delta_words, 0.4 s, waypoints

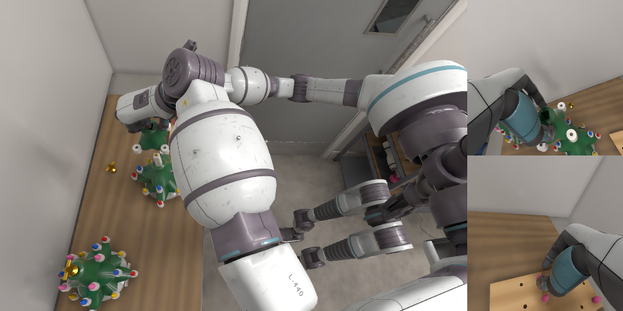R -154 911 640, -13 98 -17, -82 0 58, 8, tips 21 38 153, 23 78 156, 9 54 93. L -155 565 361, -1 99 13, 99 0 14, 23, tips 21 -28 153, 23 -86 155, 9 -55 79. Base. Camera 995, 9 88 46, 99 -10 0

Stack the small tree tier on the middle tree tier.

R up 1 tipaway 0 close 1t500500500i500500500m500500500 L left 15 down 111 away 15 cw 1 close 15t501482496i502518495m500501501 B500500500
